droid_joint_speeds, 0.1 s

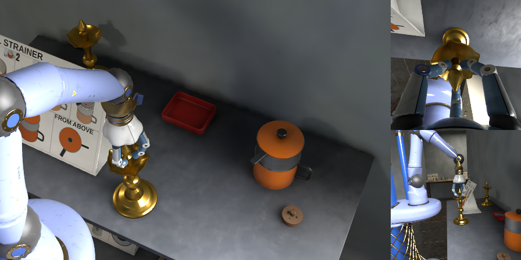R joints 39 6 29 128 -4 48 107, 380 -64 213, -1 0 -100, -41 -91 0, 19, tips 0 -18 146, 15 9 146, -15 9 146. Torso joints 586. Base. Camera -218 -548 1296, 54 27 -79, 44 -90 -1

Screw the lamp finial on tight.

[-0.22, 0.01, -0.23, -0.02, 0.04, 0.02, 2.11, 0.97, 0.000, 0.000, 0.000, 0.000, 0.000, 0.000, 0.000, 0.000, 0.000, 0.000, 0.000, 0.000, 0.00]
